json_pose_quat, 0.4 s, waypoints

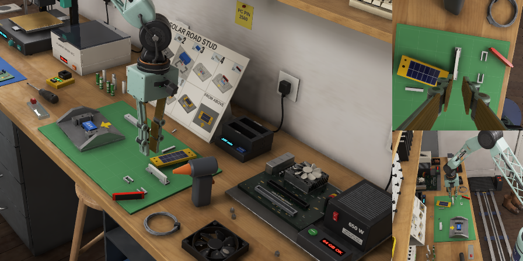R 581 -538 99, -8 -4 -100, -100 0 8, 22. Base. Camera -215 -1616 977, 57 63 -52, 76 -65 5
{"arm": {"position": [0.581, -0.538, 0.099], "rotation": [0.042, 0.707, -0.706, -0.012], "gripper": 0.022}, "base": [0.000, 0.000, 0.000]}

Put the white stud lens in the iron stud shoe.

{"arm": {"position": [0.584, -0.570, 0.091], "rotation": [0.001, 0.726, -0.688, 0.000]}}
